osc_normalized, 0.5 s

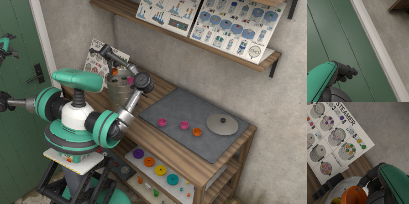R 510 81 1081, -1 -1 -100, 98 18 -1, 27, tips 15 18 124, 15 74 125, 6 45 63, -10 42 56, -22 42 51. L 149 471 1309, 72 30 -62, -45 -48 -75, 96, tips 15 12 123, 21 -106 124, 4 -106 125, -13 -107 122, -28 -104 102. Base. Camera -699 -896 2052, 68 38 -63, 49 -87 0

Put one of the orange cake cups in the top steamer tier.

[-0.008, -0.003, -0.166, 0.000, 0.000, 0.000, 0.76, 0.000, 0.000, 0.000, 0.000, 0.000, 0.000, 0.000, 0.000, 0.000, 0.000, 0.000, 0.000, 0.000, 0.000, 0.000, 0.000, 0.000, 0.000, 0.000, 0.000, 0.000, -1.00, 0.000, 0.000, 0.000, 0.000, 0.000, 0.000, 0.000, 0.000, 0.000, 0.000, 0.000, 0.000, 0.000, 0.000, 0.000, 0.000, 0.000, 0.000]
